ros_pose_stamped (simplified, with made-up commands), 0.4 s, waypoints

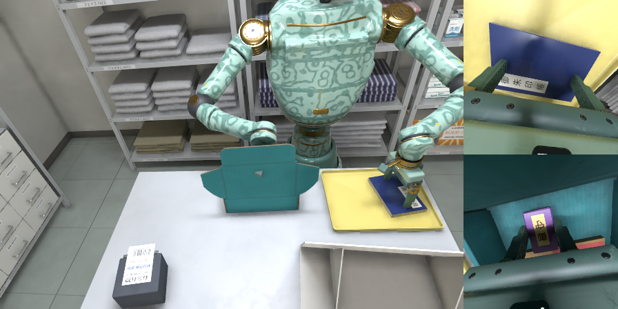R 481 -229 40, 20 0 -98, 1 -100 0, 44. L 493 184 31, 0 0 -100, -99 -17 0, 110. Base. Camera 1165 -232 827, -74 -10 -66, -4 99 -11
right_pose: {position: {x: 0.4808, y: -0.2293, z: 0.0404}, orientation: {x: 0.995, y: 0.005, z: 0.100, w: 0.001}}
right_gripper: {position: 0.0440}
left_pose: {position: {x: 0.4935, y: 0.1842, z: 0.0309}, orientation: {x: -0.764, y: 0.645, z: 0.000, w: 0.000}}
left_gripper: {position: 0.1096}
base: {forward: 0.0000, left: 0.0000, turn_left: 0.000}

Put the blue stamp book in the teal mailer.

right_pose: {position: {x: 0.4811, y: -0.2295, z: 0.0237}, orientation: {x: 0.995, y: 0.005, z: 0.102, w: -0.001}}
right_gripper: {position: 0.0600}
left_pose: {position: {x: 0.4922, y: 0.1581, z: 0.0264}, orientation: {x: -0.895, y: 0.445, z: 0.001, w: 0.000}}
left_gripper: {position: 0.1100}
base: {forward: -0.0001, left: 0.0000, turn_left: 0.000}
